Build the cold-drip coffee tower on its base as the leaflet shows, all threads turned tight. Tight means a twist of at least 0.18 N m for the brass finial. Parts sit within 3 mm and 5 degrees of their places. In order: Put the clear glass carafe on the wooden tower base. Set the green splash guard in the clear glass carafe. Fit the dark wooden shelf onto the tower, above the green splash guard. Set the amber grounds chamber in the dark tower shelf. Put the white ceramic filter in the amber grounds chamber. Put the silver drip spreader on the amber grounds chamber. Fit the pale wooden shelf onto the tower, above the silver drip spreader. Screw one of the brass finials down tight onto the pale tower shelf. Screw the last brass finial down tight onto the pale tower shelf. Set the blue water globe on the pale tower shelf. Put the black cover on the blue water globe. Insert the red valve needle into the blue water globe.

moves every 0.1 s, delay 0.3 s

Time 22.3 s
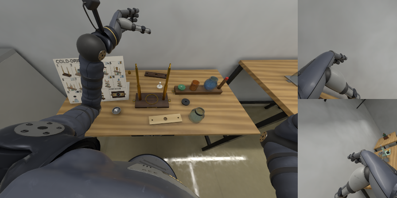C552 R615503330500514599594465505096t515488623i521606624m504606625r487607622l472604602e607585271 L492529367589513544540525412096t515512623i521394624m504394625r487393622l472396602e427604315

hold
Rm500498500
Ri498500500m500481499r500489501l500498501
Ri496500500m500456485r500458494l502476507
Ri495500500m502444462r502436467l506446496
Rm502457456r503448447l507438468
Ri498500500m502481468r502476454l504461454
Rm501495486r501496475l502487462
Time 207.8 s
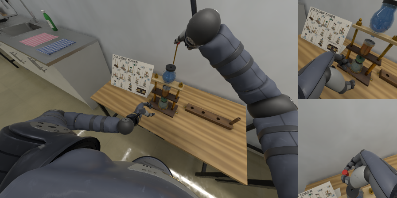C552 R532548371459562567585500552005t515532624i516559625m507545563r490543556l478542551e590562292 L504634331573564523530500405037t515479624i524427626m506427625r490460566l478461559e397599298

hold
hold
R500504499
R500508499
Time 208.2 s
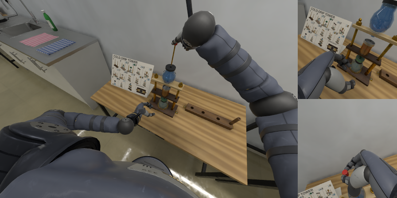C552 R531550371459562567585500552005t515532624i516559625m507545563r490543556l478542551e590560292 L504634331573564523530500405037t515479624i524427626m506427625r490460566l478461559e396599298

R500509500
R500507500
hold
hold
hold
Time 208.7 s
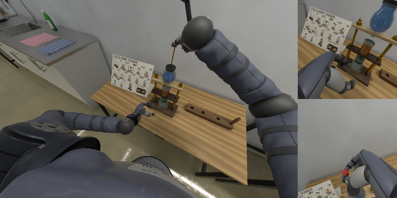C552 R531552371459562567585500552005t515532624i516559625m507545563r490543556l478542551e590561291 L504634331573564523530500405037t515479624i524427626m506427625r490460566l478461559e396599298

R500509499
R500518500
R500523500
R501524500499500501500e504512495
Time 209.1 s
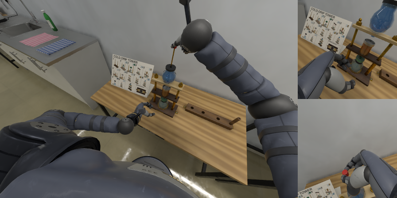C552 R531553371459562567585500552005t515532624i516559625m507545563r490543556l478542551e591562291 L504634331573564523530500405037t515479624i524427626m506427625r490460566l478461559e396599298

R501526500e505513494
R500529499e504516493
R500529499e503517493
R500528500e502515494
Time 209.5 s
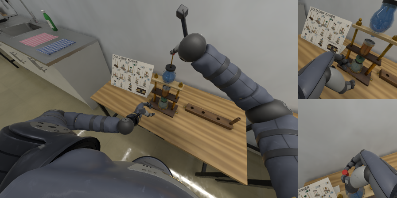C552 R531562371458562566585501553005t515532624i516559625m507545563r490543556l478542551e592567289 L504634331573564523530500405037t515479624i524427626m506427625r490460566l478461559e396599298

R500522500e502512495
R500516500e501508496
R500511500
R500508500
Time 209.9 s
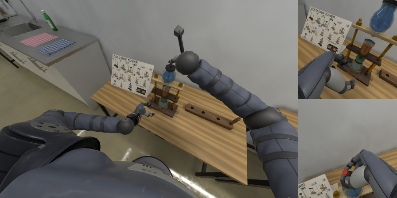C552 R531574371458562566585501553005t515532624i516559625m507545563r490543556l478542551e593574287 L504634331573564523530500405037t515479624i524427626m506427625r490460566l478461559e396599298

hold
hold
hold
Rt501507498i501493498
